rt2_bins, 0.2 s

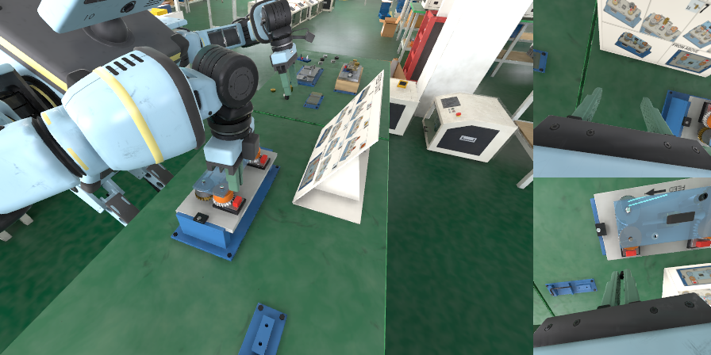R 510 -153 196, 0 0 -100, -10 99 0, 8. L 478 328 197, 31 0 -95, 1 -100 0, 68. Base. Camera 683 -446 533, -25 68 -69, 93 36 2

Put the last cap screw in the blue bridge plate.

0 109 155 126 128 129 198 255 128 128 128 128 128 128 97 128 128 128
